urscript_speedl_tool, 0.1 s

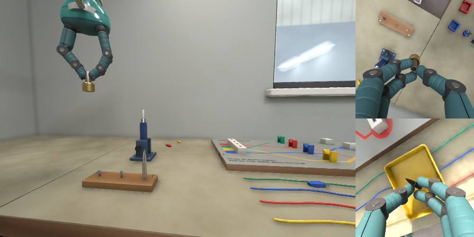R 506 106 164, 0 94 34, 84 18 -51, 0, tips 0 -9 146, 12 11 147, -12 5 145. L -195 -82 296, -1 100 -1, -96 -1 -28, 0, tips 0 10 145, 12 -11 146, -12 -3 145. Base. Camera 122, 0 6 100, 100 0 0

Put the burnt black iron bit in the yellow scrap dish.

speedl(in_tool([0.000, 0.000, 0.000, 0.00, 0.00, 0.00]), a=5) # right
rq_move(242) # right
set_thumb([0.000, -0.016, -0.005]) # right
set_index([0.000, 0.018, -0.004]) # right
set_middle([0.000, 0.014, 0.000]) # right
speedl(in_tool([0.000, 0.000, 0.000, 0.00, 0.00, 0.00]), a=5) # left
rq_move(255) # left
set_thumb([0.000, 0.000, 0.000]) # left
set_index([0.000, 0.000, 0.000]) # left
set_middle([0.000, 0.000, 0.000]) # left
set_base([0.000, 0.000, 0.00])
